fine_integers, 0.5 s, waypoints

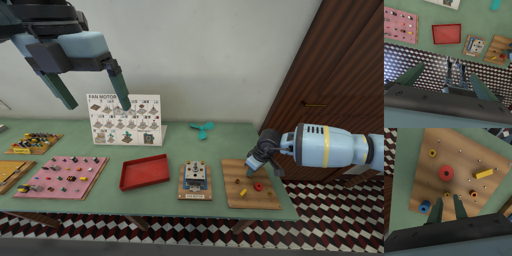R 460 -263 58, -1 0 -100, -58 82 0, 26. L 377 212 463, 0 0 -100, 0 -100 0, 110. Base. Head 2 42. Camera 145 3 607, 74 3 -67, 3 -100 0
45953,-26319,5848,9520,-29849,14,2576,37690,21191,46330,31400,30,-15,11000,0,0,0,338,7341

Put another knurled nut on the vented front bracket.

46064,-26425,2463,9517,-29849,13,2576,37692,21188,46331,31400,30,-14,11000,2,6,0,338,7339
